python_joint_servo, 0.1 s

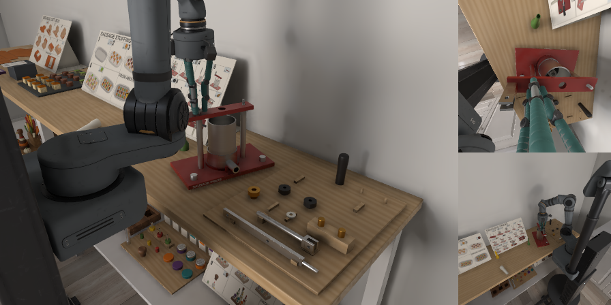R joints 17 -49 -2 118 -22 76 -106, 423 83 205, 0 -1 -100, 89 46 0, 20. Torso joints 765. Base. Camera -152 -612 546, 62 62 -47, 71 -71 0
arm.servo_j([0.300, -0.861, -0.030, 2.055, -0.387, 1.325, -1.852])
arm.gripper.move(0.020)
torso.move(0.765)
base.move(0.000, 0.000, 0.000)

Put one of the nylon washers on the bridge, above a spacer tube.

arm.servo_j([0.303, -0.860, -0.027, 2.064, -0.381, 1.308, -1.850])
arm.gripper.move(0.000)
